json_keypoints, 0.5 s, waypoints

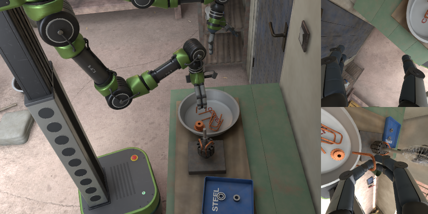R 510 -264 212, -11 -65 -75, -11 -74 66, 0, tips 0 -9 144, 12 7 146, -12 8 146. L 734 41 255, 26 -6 -96, -94 -25 -24, 126, tips 0 75 145, 12 -74 147, -12 -74 147. Base. Camera 226 -1173 1232, 9 69 -72, 95 -26 -14
{"right": {"points": [523.4, -185.9, 301.8, 511.5, -256.4, 205.0, 509.3, -271.3, 218.2], "thumb": [0.0, -9.3, 144.4], "index": [11.5, 7.0, 146.2], "middle": [-11.5, 7.6, 146.1]}, "left": {"points": [702.4, 47.9, 370.4, 665.7, 22.2, 237.3, 802.6, 59.1, 272.6], "thumb": [0.0, 75.2, 145.4], "index": [11.5, -74.1, 146.5], "middle": [-11.5, -74.1, 146.5]}, "base": [0.0, 0.0, 0.000]}

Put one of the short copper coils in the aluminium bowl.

{"right": {"points": [508.5, -114.8, 272.4, 518.5, -164.2, 162.9, 522.3, -182.0, 173.4], "thumb": [0.0, 1.2, 139.9], "index": [11.5, -1.2, 142.3], "middle": [-11.5, -1.4, 142.1]}, "left": {"points": [702.8, 48.0, 370.3, 666.1, 22.4, 237.2, 803.0, 59.3, 272.5]}, "base": [0.3, 0.0, 0.000]}
